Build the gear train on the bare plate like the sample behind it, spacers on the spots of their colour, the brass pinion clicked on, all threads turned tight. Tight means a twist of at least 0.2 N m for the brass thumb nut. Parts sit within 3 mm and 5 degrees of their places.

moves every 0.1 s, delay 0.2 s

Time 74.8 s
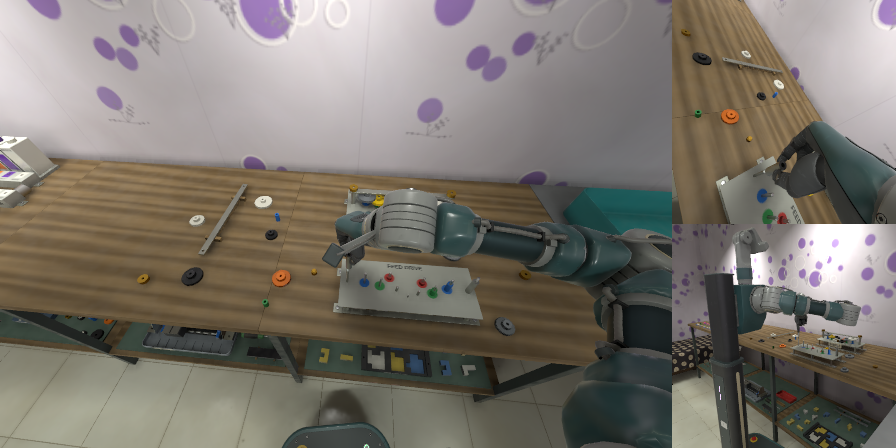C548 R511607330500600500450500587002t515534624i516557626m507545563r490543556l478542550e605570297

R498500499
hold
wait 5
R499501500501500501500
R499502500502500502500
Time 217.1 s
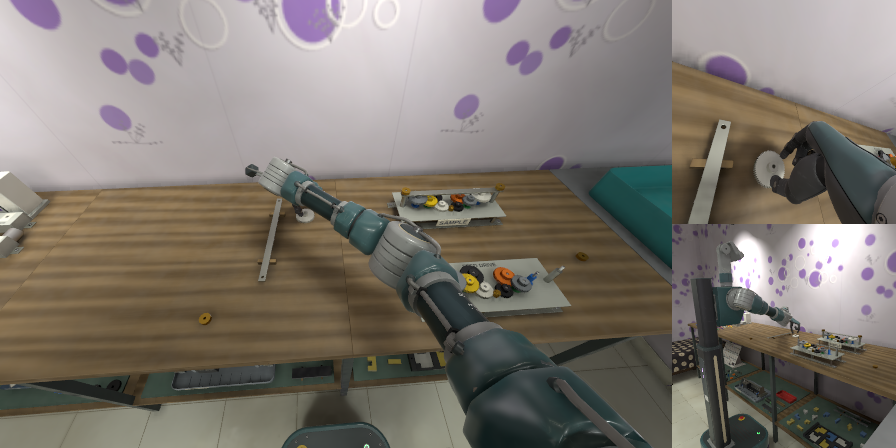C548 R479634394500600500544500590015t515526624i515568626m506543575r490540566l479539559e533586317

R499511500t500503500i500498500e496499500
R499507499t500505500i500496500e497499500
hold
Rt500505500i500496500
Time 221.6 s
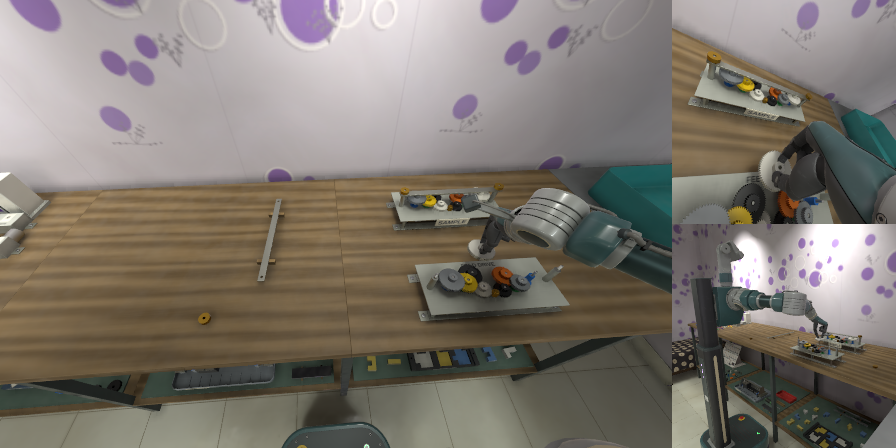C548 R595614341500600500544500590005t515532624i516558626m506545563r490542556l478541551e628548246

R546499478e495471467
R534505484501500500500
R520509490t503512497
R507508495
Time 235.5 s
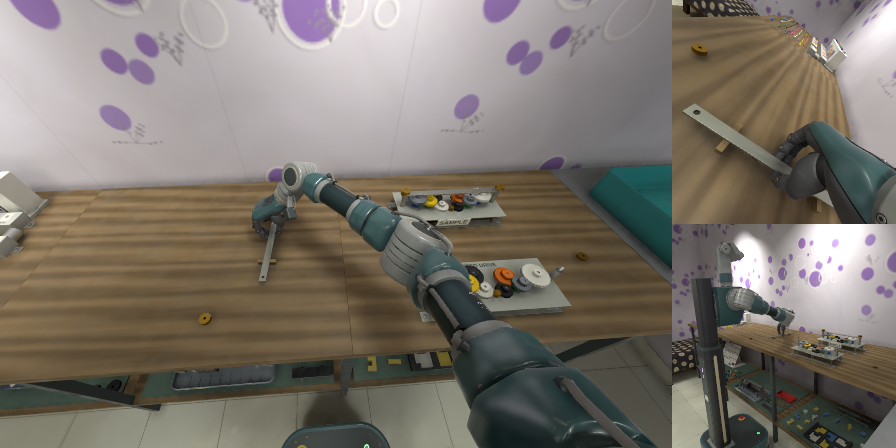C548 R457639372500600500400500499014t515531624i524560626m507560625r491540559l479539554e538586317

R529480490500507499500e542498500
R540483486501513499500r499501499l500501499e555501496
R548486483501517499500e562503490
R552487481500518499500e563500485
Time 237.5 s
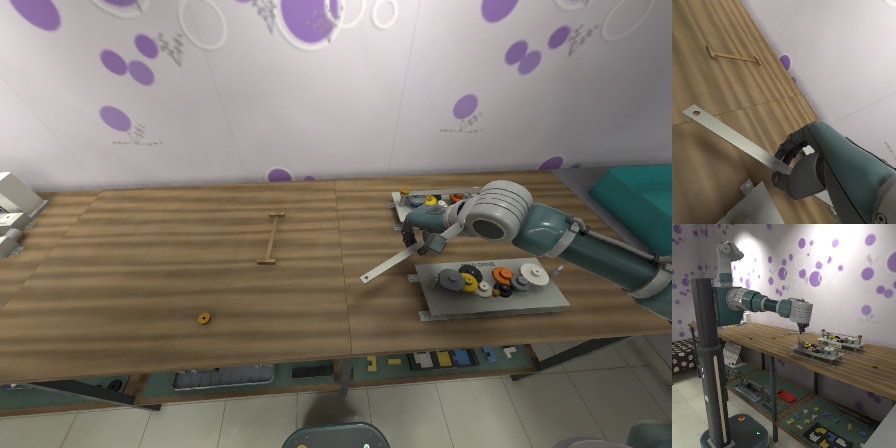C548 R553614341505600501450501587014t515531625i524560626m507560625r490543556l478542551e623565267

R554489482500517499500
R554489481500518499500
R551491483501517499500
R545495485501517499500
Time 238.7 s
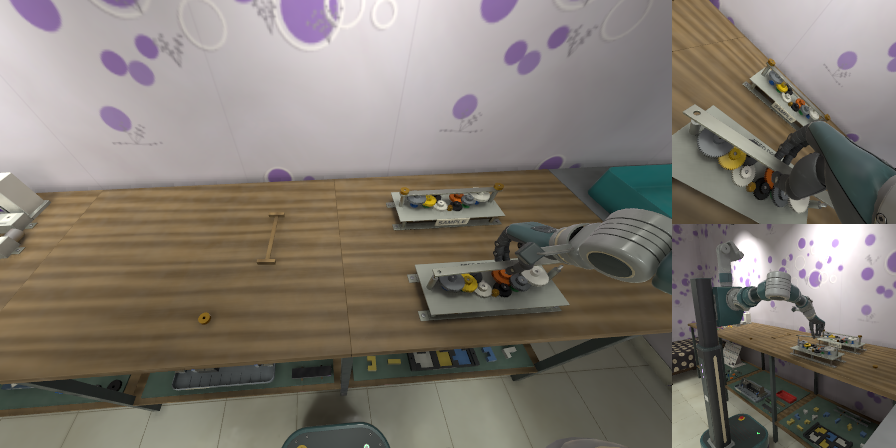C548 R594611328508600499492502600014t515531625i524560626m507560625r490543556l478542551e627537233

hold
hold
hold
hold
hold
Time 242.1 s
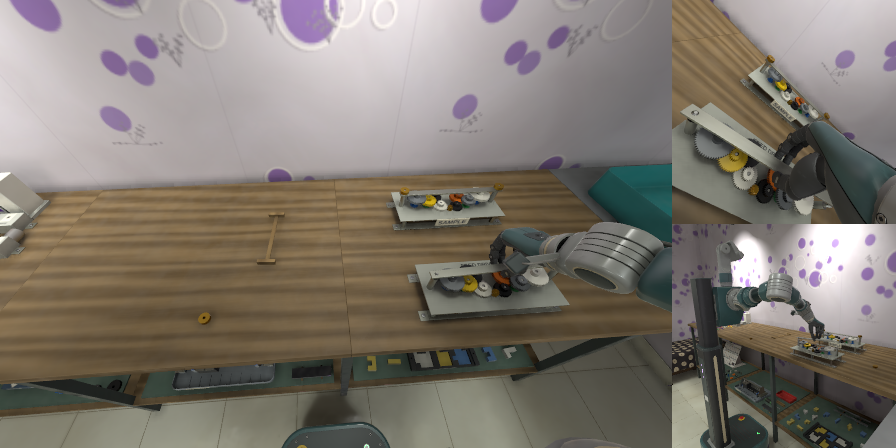C548 R594615329510599502495498600014t515531624i524560625m506560625r490543556l478542551e627538234

hold
hold
R499501498500500502500
R500503498499501504500
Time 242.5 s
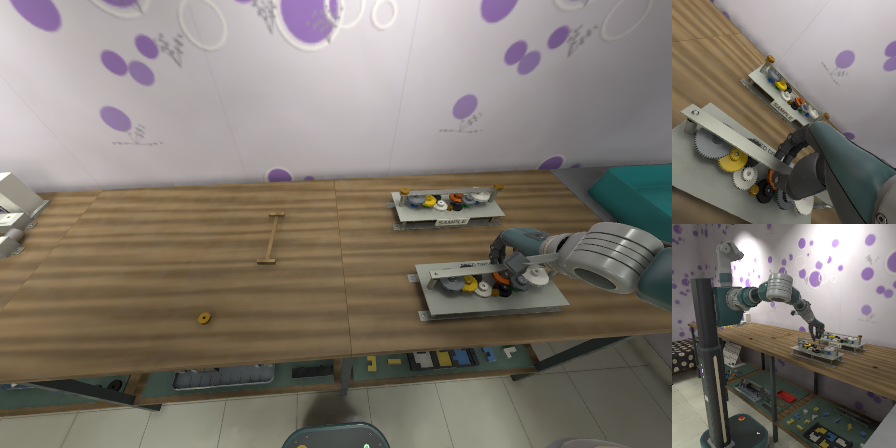C548 R594615329510599502495498600014t515531625i524560625m506560625r490543556l478542551e627538234

R501504499499500505500
R500504500499499505500
R500504500500499505500
R500504499500500504500
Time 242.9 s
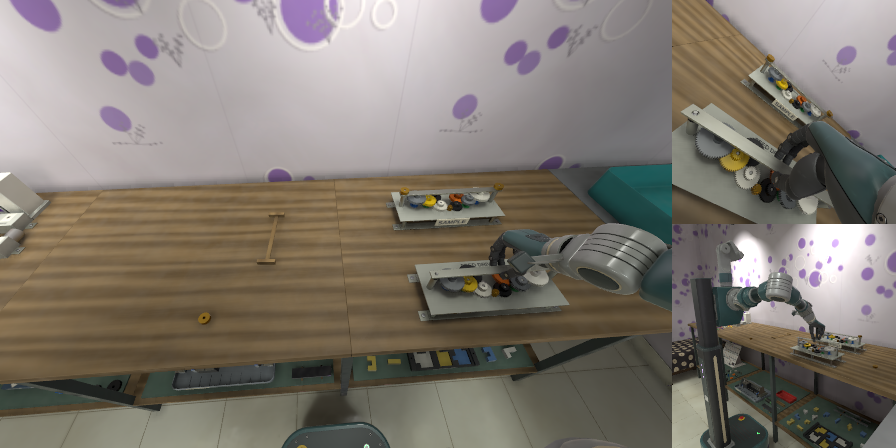C548 R594616328505600501495499600014t515531625i524560625m506560625r490543556l478542551e627538234

hold
R499500499
hold
hold
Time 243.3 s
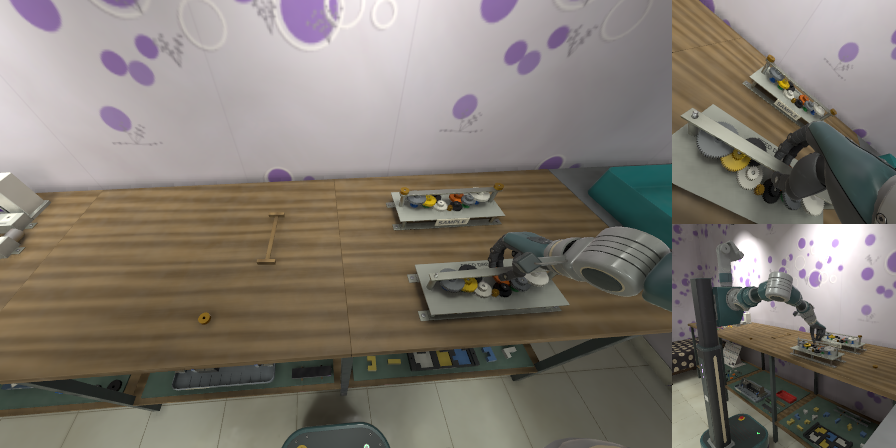C548 R595618328501600501495499600014t515531625i524560625m506560625r490543556l478542551e627537234

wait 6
R498495499
R498492499499499499500
R498493499
hold
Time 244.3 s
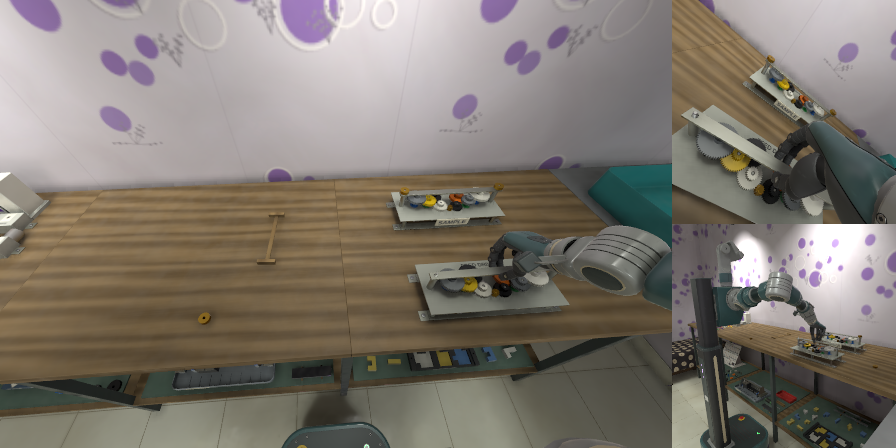C548 R594617329501600501495499600014t515531625i524560625m506560625r490543556l478542551e627537234

Rt501511497i499496499m499496498
hold
hold
hold
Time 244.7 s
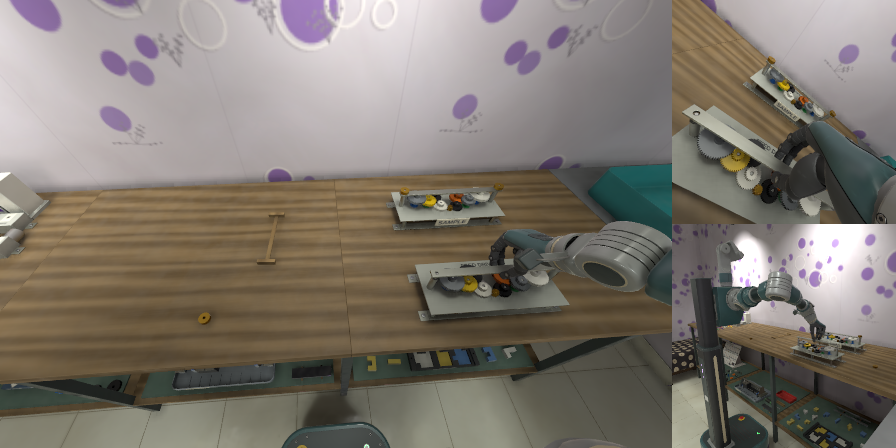C548 R594616329502600500494500600014t515531625i524560626m506560625r490543556l478542551e627537234

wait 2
R499499500
R500501500500499500500
R500503500500499501500
R500504499500500503500
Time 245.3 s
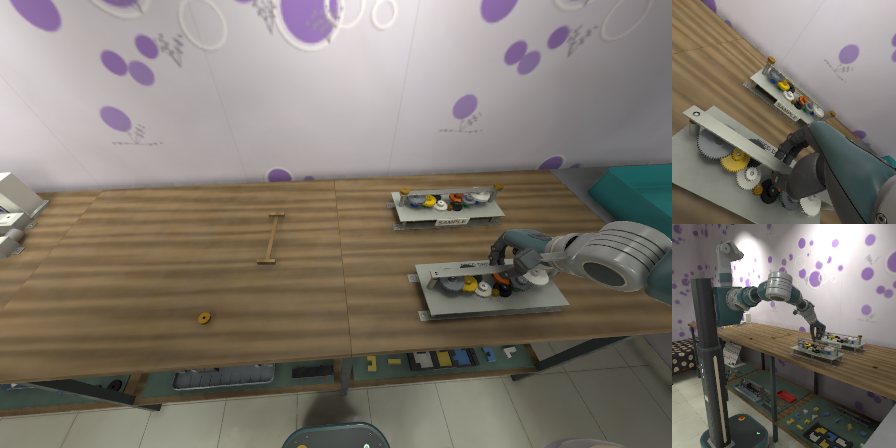C548 R594616329501600500494500600014t515532624i524560626m506561625r490543556l478542551e627537234

hold
R500500499500500501500
hold
hold
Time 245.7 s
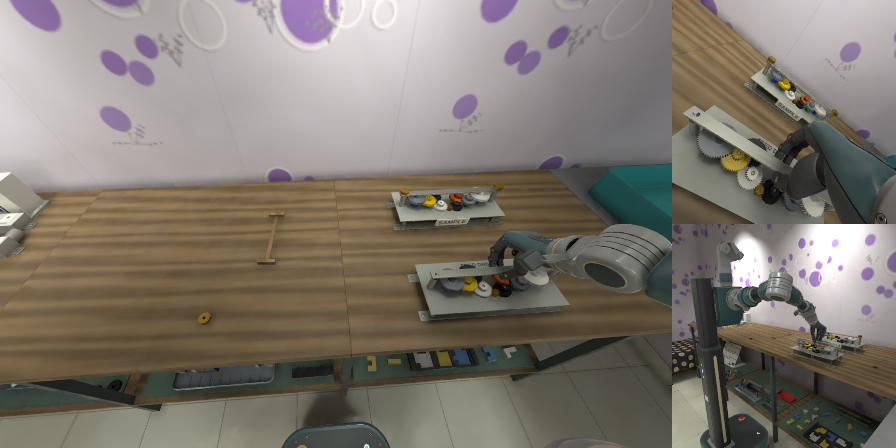C548 R595618329499600500494500600014t515532624i524560626m506561625r490543556l478542551e627537234

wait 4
R498500499500500501500
R498501498500500502500
R498502498
R498502498
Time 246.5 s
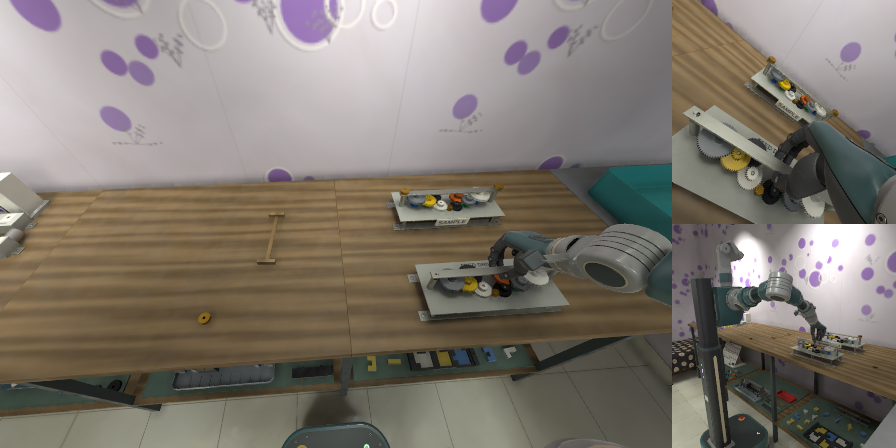C548 R595618329498600500493500600014t515532624i524560626m506561625r490543556l478542551e627537234

R498501498t500510497m500496499
R499500498
R500499499
R501500500
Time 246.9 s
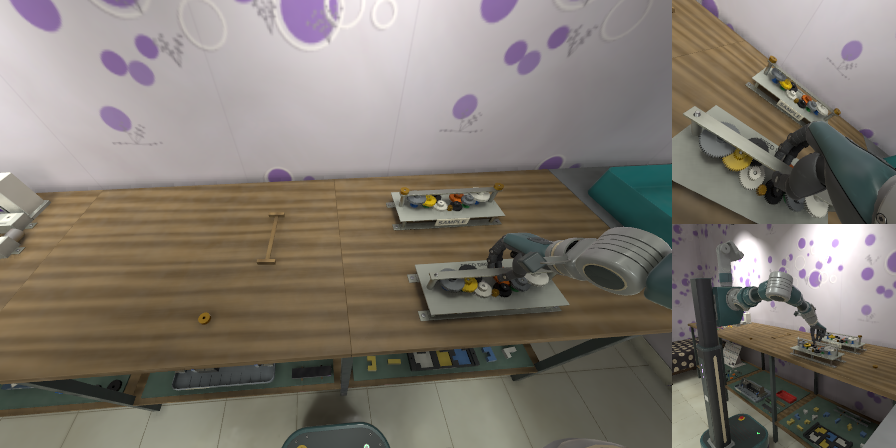C548 R594619328497600500493500600014t515532624i524561626m506561625r490543556l478542551e627537234

R499500501
R498500501
R497499500
R497499498
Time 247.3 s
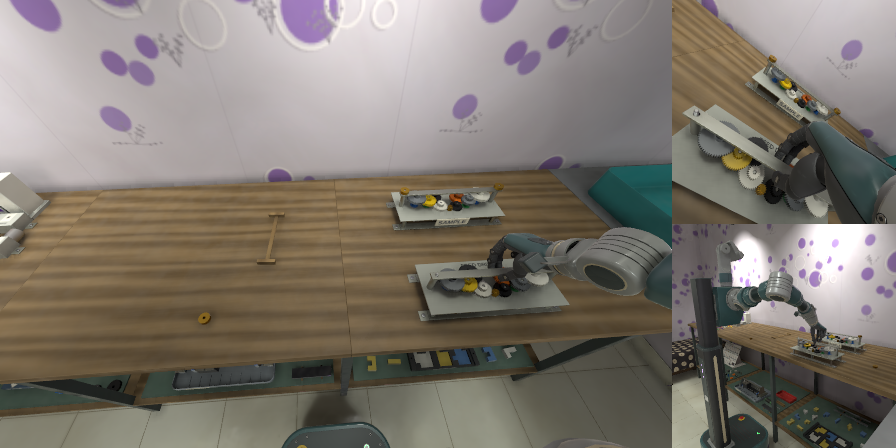C548 R595619329497600500493500600014t515532624i524561626m506561626r490543556l478542551e627537235

R498499497
R500500497
R500500498
R500501500t501507498i499496499
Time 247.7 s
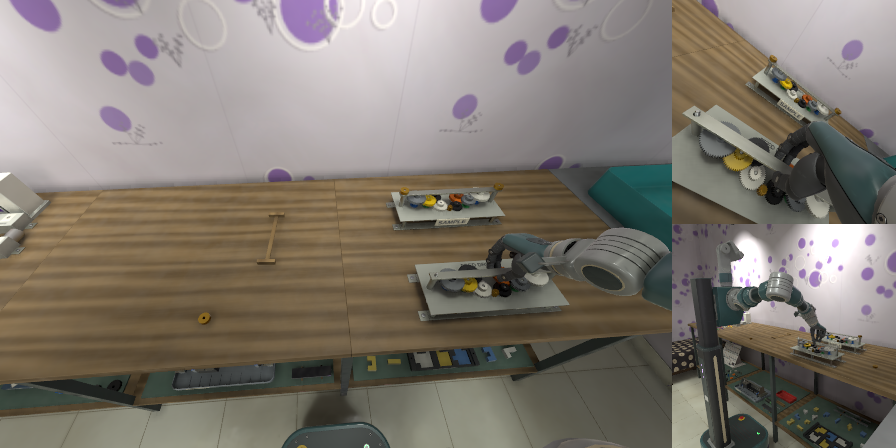C548 R594620328497600500493500600014t514532624i524561626m506561626r490543556l478542551e627537235

R499501500t500502500i500499500m500499500
Rt500499500i500501500m500501500
R498500499t500499500m500502500
Rt500499500i500502500m500502500
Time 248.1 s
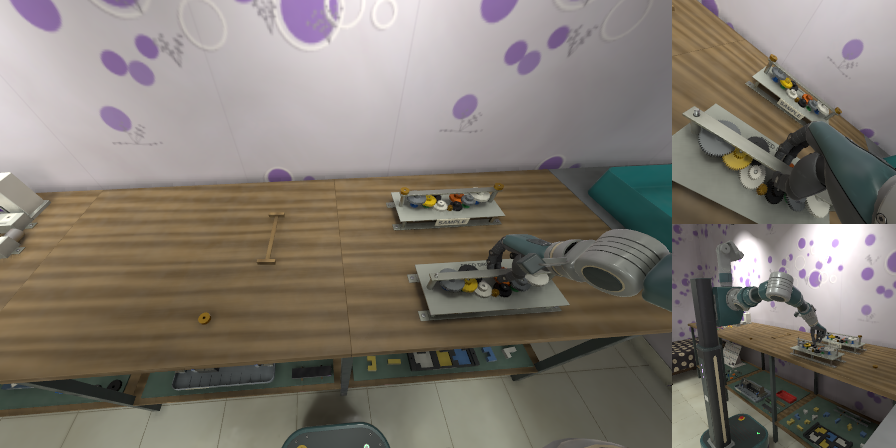C548 R595620329497600500493500600015t514531625i524561626m506561626r490543556l478542551e627537235

Rt500498500i500503500m500503500
Rt500495500i500507500m500506500r500499501l500499501
Ri500505500r500499502l500500503
Rt501498500r500498506l500499504
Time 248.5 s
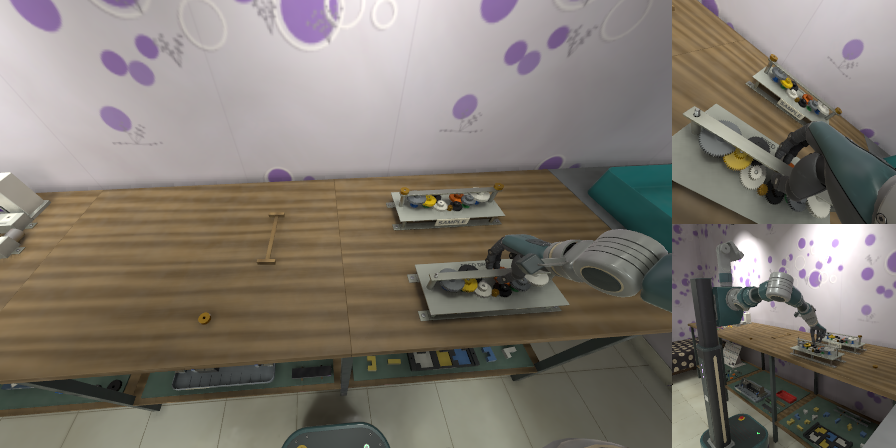C548 R594620329497600500493500600020t514529625i524564626m506564626r490543556l478542551e627538235

Rr500499504l501498506
R499494499r500497504e500501496
R499485499r500498503l500499502
R490479498500499500500r500499503l500500502
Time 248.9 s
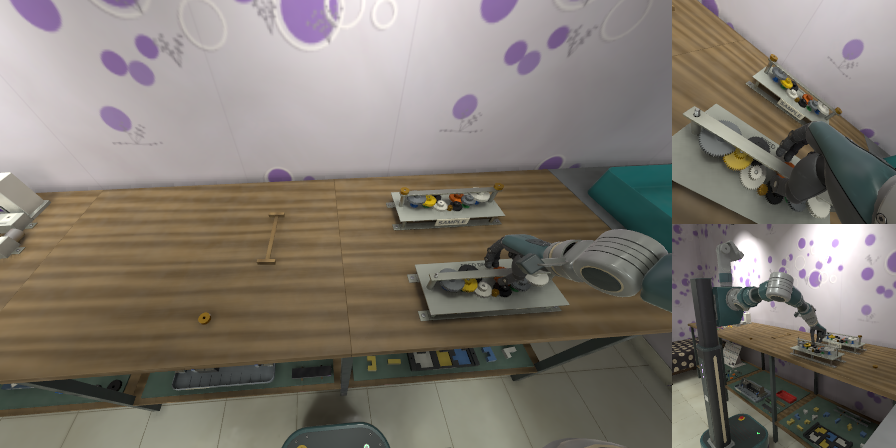C548 R594620329497600500493500600027t515526625i524568626m506569626r490541561l478540556e627538235

R473479496500498500500
R455486495500496500500t500497500i500502500m500502500
R445496494500495500500r500501502
R441504493500495500500l501499501
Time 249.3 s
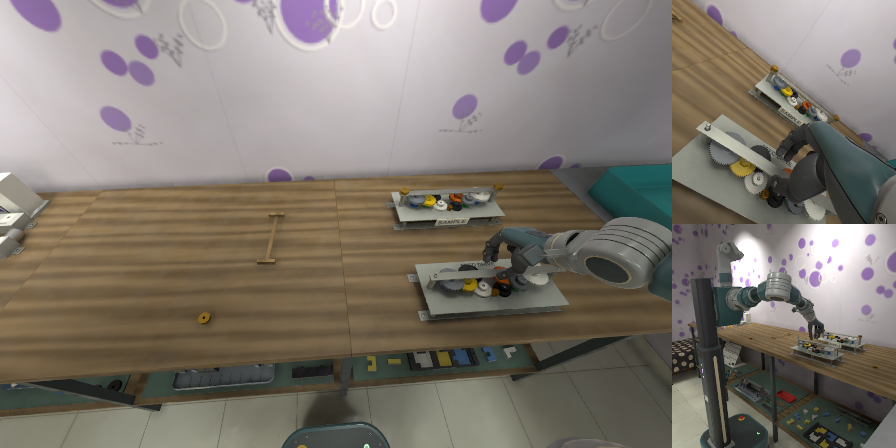C548 R588613328497600500492500600027t515526625i524568626m506569626r490539564l478540559e627537233

R440508493500495500500m500500499
R440509493500494500500
R439509493500494500500
R439509493500495499500
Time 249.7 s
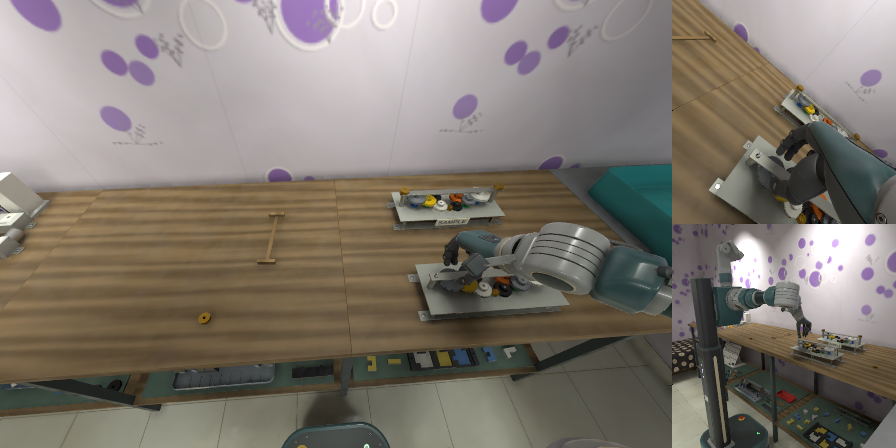C548 R565614325497600500484500599031t515523625i524570626m506570625r490540566l479539560e628545243

R440509493500495499500
R440510495500494500500e478545553
R440510495500494500500
R440508493501495500500
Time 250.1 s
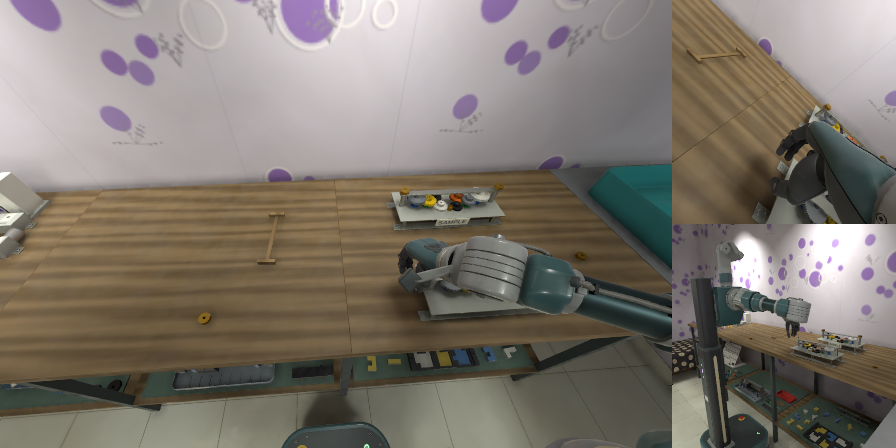C548 R538619323497600499476500597031t515523625i524570626m506570625r490540566l479539560e622568268

R440508491501495499500
R440508491500495499500
R440509492500494500500e447532541
R440509492500494500500
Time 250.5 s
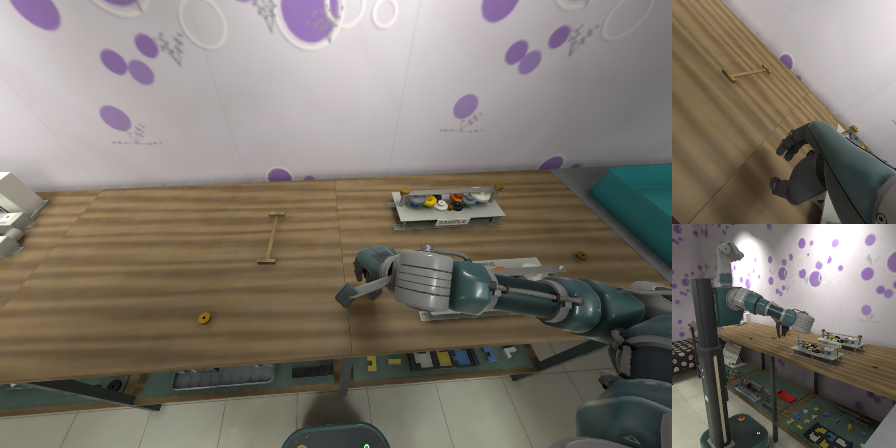C548 R517621320498600500470499595031t515523625i524570626m506570625r490540566l479539560e610582284

R440509492500495500500
R439508492500495500500
R440508493500495500500e442516522
R440508493501494500500e443512518
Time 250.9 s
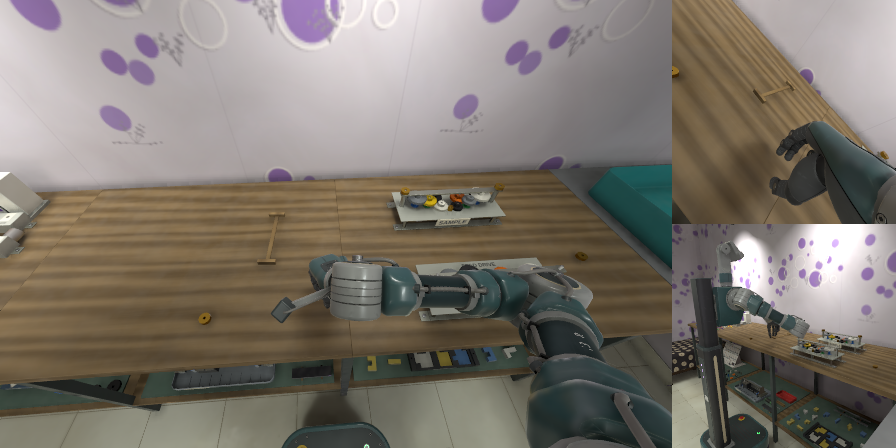C548 R494625318498600499463500593031t515523625i524570626m506570625r490540566l479539560e588595299

R441509493501494500500e444510513
R440509492500495500500e444509509
R441508493500495500500e445505506
R440508493500495500500e446503503
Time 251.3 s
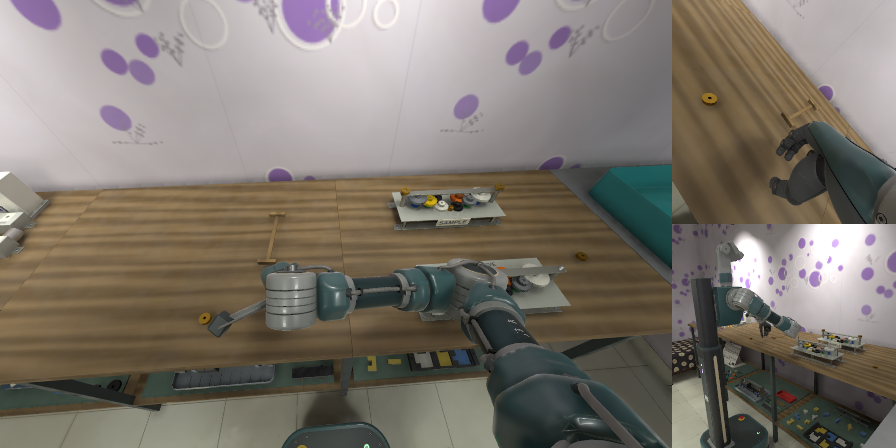C548 R470629315499600500455500590031t515523625i524570626m506570625r490540566l479539560e564601307

R441509493500494500500e447502500
R442508493501495500500e449498499
R444508493501495500500e452487503
R453506494501496501500e460485503
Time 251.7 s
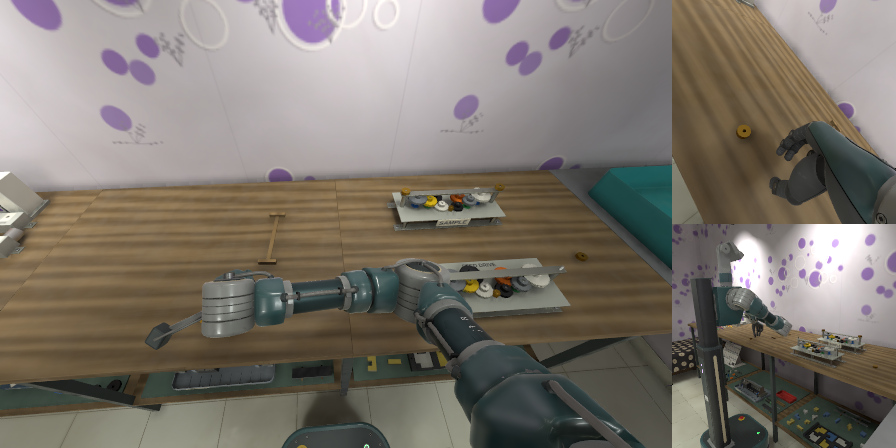C548 R446633313500600499449501586031t515523625i524570626m506570625r490540566l479539560e542602309

R466505495500497501500e472490500
R480503497
hold
hold
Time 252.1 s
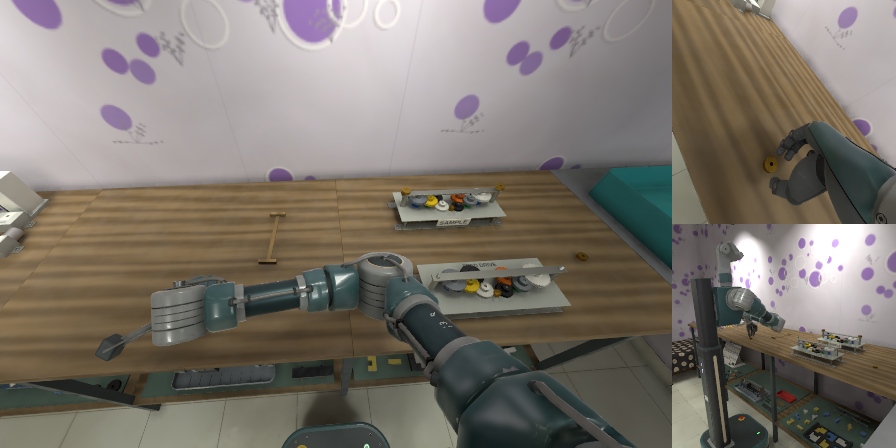C548 R429635311500600500445500583031t515523625i524570626m506570625r490540566l479539560e524598309

hold
hold
R500500499
hold
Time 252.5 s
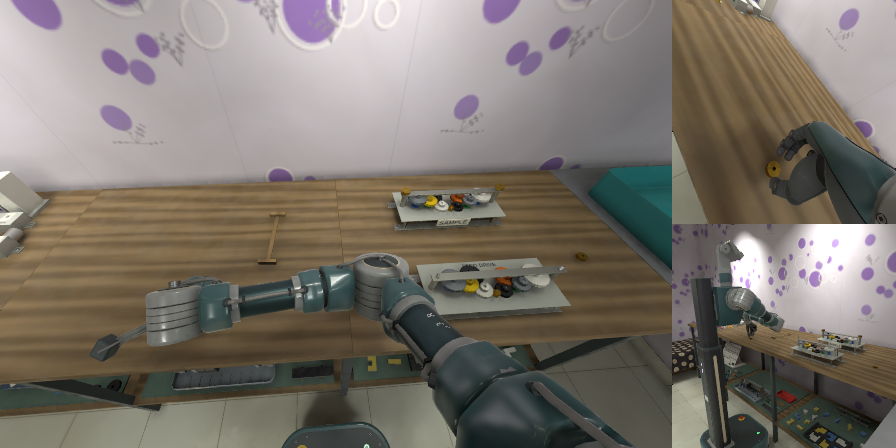C548 R428635311499600500445500583031t515523625i524570626m506570625r490540566l479539560e523598308

hold
R501500499
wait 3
R500500499
hold
hold
R500506499
R500512500
R500515500
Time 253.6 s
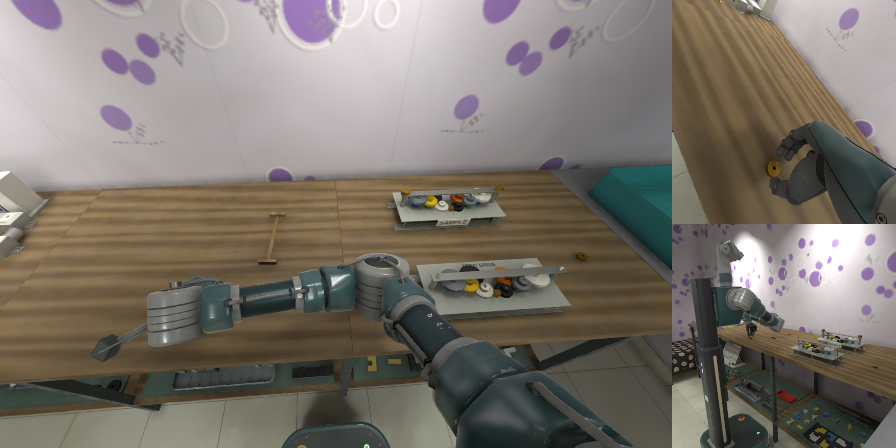C548 R428635311499600500445500583031t515523625i524570626m506570625r490540566l479539560e523598308

R500512499t500504500i500495500m500498501
R500508499t500506499i500493499m500496500
R500504499t500506500i500493499m500495500
Rt500505500i500493500m500494500
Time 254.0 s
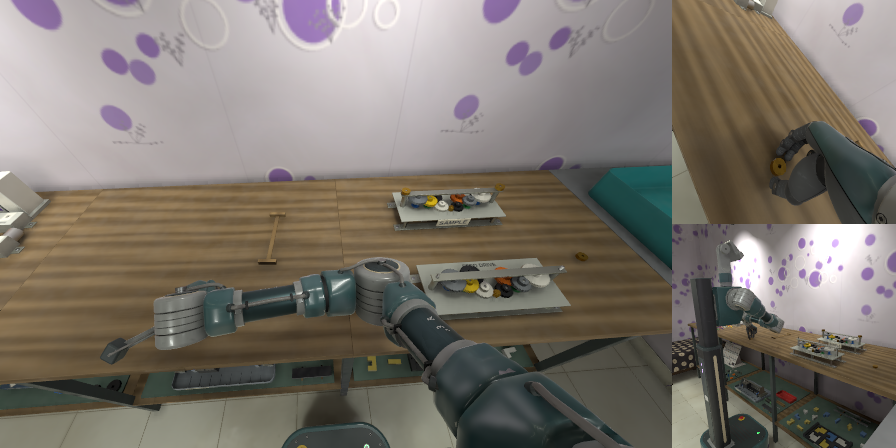C548 R428640311500600500445500583030t515524625i524569626m506570625r490540566l479539560e524600307

Ri500497500m500495500
Rt500499500i499500500m500495500
Rt500503499i499497499m500499499
Rt501507498i499494499m500498499r500500499l500500499
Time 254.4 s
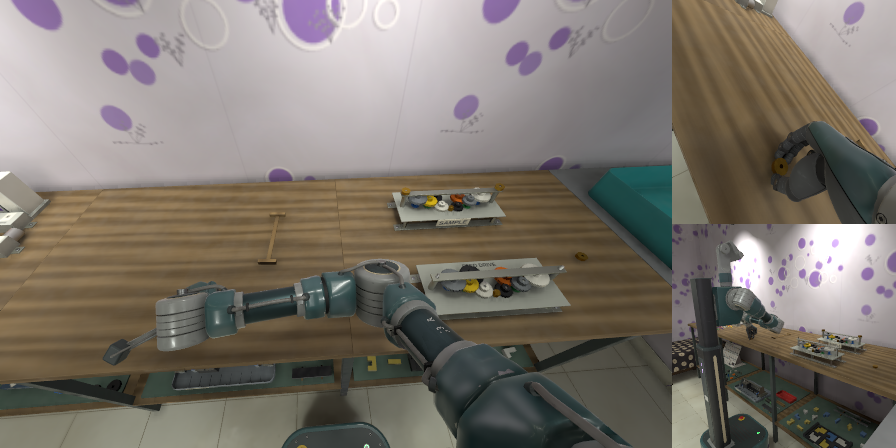C548 R428641311499600500445500583020t515528625i524562626m506564626r490540566l479539560e524600307

Rt501512497i499492498m500496498r500500497l500500497
Rt501514497m500495498l501500497
R500498499t501513497i499493498r500500497
R500493499r500500497l501501497
